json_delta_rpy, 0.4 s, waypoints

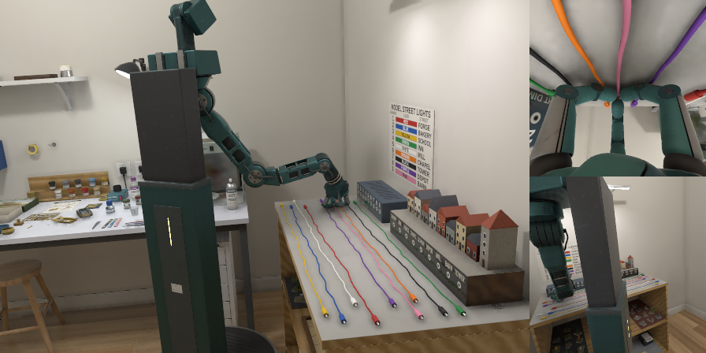R 417 -387 7, 50 30 -81, -10 95 29, 7, tips 0 -11 137, 11 6 136, -11 6 137. Base. Camera -1257 -938 572, 86 45 -24, 45 -89 -7

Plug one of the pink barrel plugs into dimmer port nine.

{"arm": {"position": {"x": 0.5, "y": 0.8, "z": -3.7}, "rotation": {"roll": 0.0, "pitch": -0.2, "yaw": -0.1}, "grip": 0.00, "thumb": {"thumb_x": 0.0, "thumb_y": 5.3, "thumb_z": -2.9}, "index": {"index_x": -6.6, "index_y": -3.5, "index_z": -3.6}, "middle": {"middle_x": 6.7, "middle_y": -4.1, "middle_z": -4.1}}, "base": {"forward": 0.1, "left": 0.0, "turn_left": 0.0}}
